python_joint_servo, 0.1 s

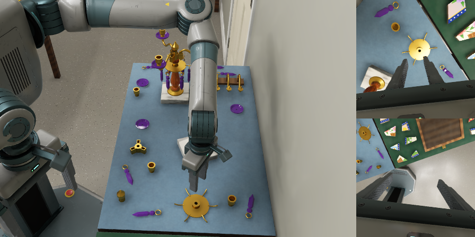R joints 110 47 -88 122 -70 97 -103, 478 -212 1180, 0 0 -100, 0 -100 0, 128. L joints 91 34 -117 96 88 -64 60, 614 199 866, 0 0 -100, -4 -100 0, 44. Torso joints 767. Base. Camera 893 -414 1821, -35 61 -71, 87 50 0
right.servo_j([1.917, 0.816, -1.534, 2.136, -1.217, 1.685, -1.796])
right.gripper.move(0.128)
left.servo_j([1.596, 0.587, -2.043, 1.679, 1.542, -1.110, 1.054])
left.gripper.move(0.044)
torso.move(0.767)
base.move(0.000, 0.000, 0.000)

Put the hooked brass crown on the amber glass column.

right.servo_j([1.915, 0.816, -1.534, 2.139, -1.218, 1.683, -1.794])
left.servo_j([1.506, 0.522, -2.049, 1.587, 1.490, -1.052, 1.063])
torso.move(0.768)
